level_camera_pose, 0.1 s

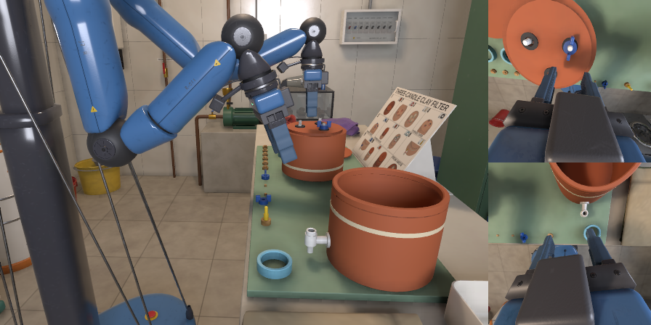R 76 196 627, 35 94 1, 13 -4 -99, 62. L 201 189 1006, 4 100 -1, -12 0 -99, 48. Base. Camera 1223, 0 33 94, 100 1 0
R519549407535594501513496401062 L550547502504600499488500401048 B500500500

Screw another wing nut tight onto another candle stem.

L543546501515599498499498400048
